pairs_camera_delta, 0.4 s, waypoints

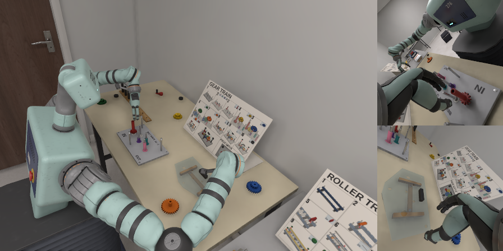R 119 205 932, -8 80 59, 18 -57 80, 53, tips 13 6 105, 20 70 105, 5 72 105. L -267 -48 1204, -7 83 55, -35 -54 77, 29, tips 13 -19 105, 20 -60 106, 5 -60 106. Base. Camera 807, 7 -81 -59

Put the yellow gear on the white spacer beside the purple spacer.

R: position x=+61 y=+2 z=+25 rotation rx=-1.2 ry=+12.3 rz=+8.2 grip=-10 thumb thumb_x=+0 thumb_y=+6 thumb_z=+0 index index_x=+0 index_y=-3 index_z=+0 middle middle_x=+0 middle_y=-3 middle_z=+0 | L: position x=+39 y=-14 z=+33 rotation rx=+1.3 ry=-13.1 rz=-9.1 grip=+18 thumb thumb_x=+0 thumb_y=+9 thumb_z=+0 index index_x=+1 index_y=-8 index_z=+0 middle middle_x=+0 middle_y=-8 middle_z=+0 | base forward=+0 left=+0 turn_left=+0.0
